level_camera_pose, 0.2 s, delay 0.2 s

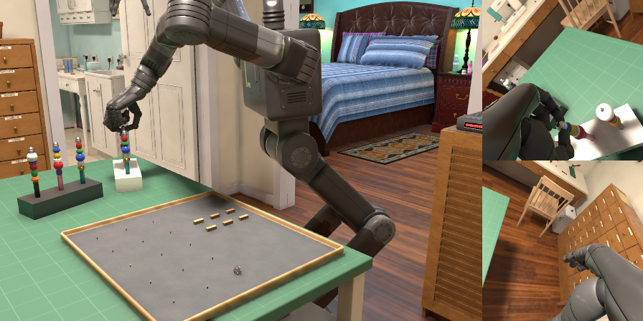R -382 -55 1679, 0 100 0, -97 0 -26, 96, tips 15 -12 123, 21 106 124, 4 106 125, -13 107 122, -28 104 102. L -333 282 1257, 1 100 -1, 91 -1 41, 2, tips 18 -34 106, 19 -58 108, 6 -44 66, -9 -40 58, -21 -39 53. Base. Camera 423, 0 28 96, 100 1 0
R405486670500600500403500474096t500500500i500500500m500500500r500500500l500500500 L417570564501600499591499541002t500500500i500500500m500500500r500500500l500500500 B500500500

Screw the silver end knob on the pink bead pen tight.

L416570564500600499595499468000t501497498i501504498m500499496r499498498l500499499
